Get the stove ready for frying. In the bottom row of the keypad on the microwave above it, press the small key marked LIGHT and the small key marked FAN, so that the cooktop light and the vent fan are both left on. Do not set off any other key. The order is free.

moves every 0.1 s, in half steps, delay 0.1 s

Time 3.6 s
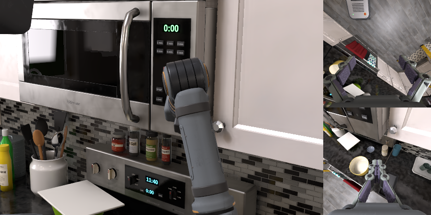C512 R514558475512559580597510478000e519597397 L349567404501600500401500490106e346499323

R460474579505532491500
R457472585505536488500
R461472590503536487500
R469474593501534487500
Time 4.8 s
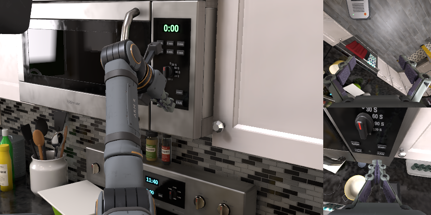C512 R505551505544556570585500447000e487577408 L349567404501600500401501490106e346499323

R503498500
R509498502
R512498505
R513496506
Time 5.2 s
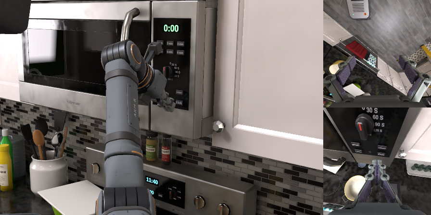C512 R506552506544556570585500447000e487577408 L349567404501600500401501490106e346499323

R512496505
R512496505
R512496505
R512496508
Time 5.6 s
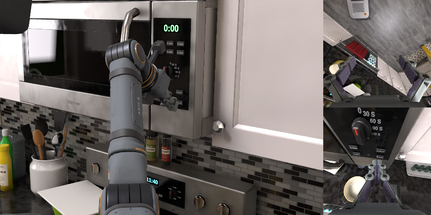C512 R508551508544556570585500447000e489575409 L349567404501600500401501490106e346499323

R512498508
R512498508
R512498508
R512498508
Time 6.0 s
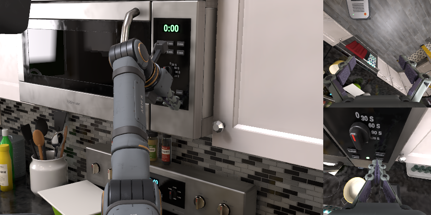C512 R509551509544556570585500447000e490574409 L349567404501600500401501490106e346499323

R503498497
hold
hold
hold
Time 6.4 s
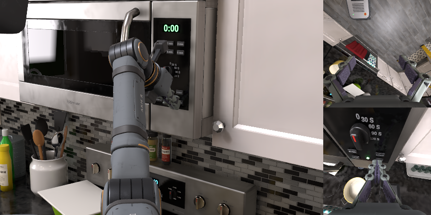C512 R509551509544556570585500447000e489574409 L349567404501600500401501490106e346499323

hold
hold
R486500488
R468500485
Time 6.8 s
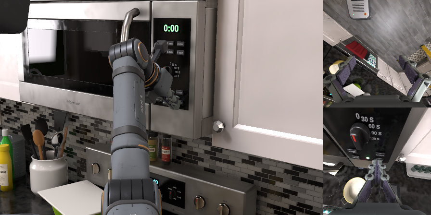C512 R509551509544556570585500447000e489574409 L349567404501600500401501490106e346499323

R442500502
R427498526
R434496546
R457496550500500500500
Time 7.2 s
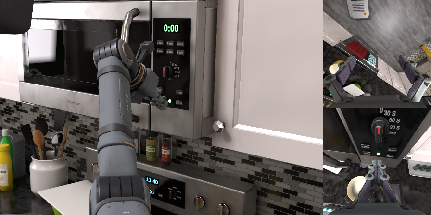C512 R497551514544556570585499447000e483569409 L349567404501600500401501490106e346499323

R489498543
R512498532
R520498517
hold
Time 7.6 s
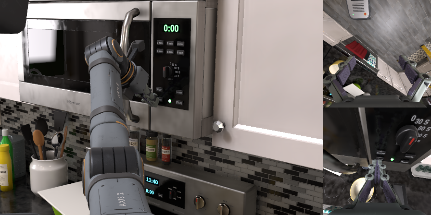C512 R497551519545556570585499447000e483559409 L349567404501600500401501490106e346499322

hold
hold
hold
R495498482
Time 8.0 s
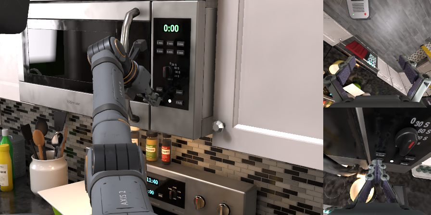C512 R497551520544556570585500447000e483559409 L349567404501600500401501490106e346499323

R483498461500500500540
R473498437500500500540
R468498421500500500540
R466498409500502500540
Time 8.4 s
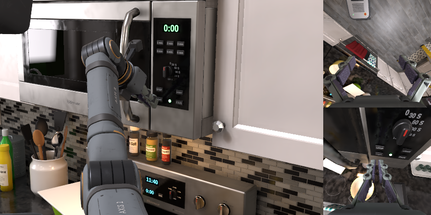C512 R493551511544556571585500447019e480570408 L349567404501600500401501490106e346499323

R464500405500502500540
R467502404499502502540
R474502411499502502540
R481500428497502500540
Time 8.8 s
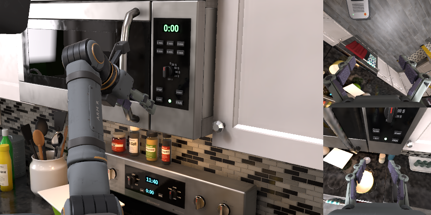C512 R486551496543555571585501447075e472582404 L349567404501600500401501490106e346499323

R486500446497502500532
R492500467
hold
hold
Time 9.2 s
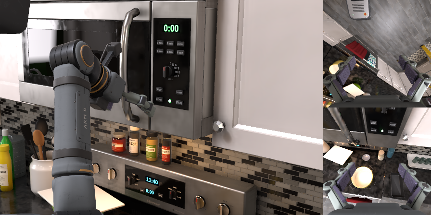C512 R484551489544556570585500447106e468585401 L349567404501600500401501490106e346499323

hold
hold
R504498495
hold
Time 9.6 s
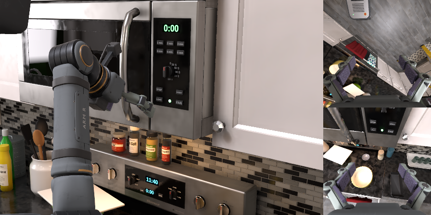C512 R484551489544556570585500447106e468584401 L349567404501600500401501490106e346499323

hold
hold
hold
hold
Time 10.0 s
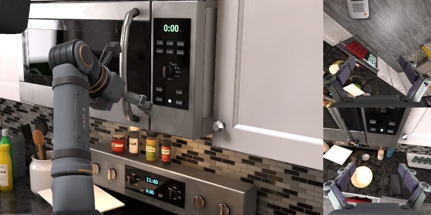C512 R484551489544556570585500447106e468584401 L349567404501600500401501490106e346499323

done
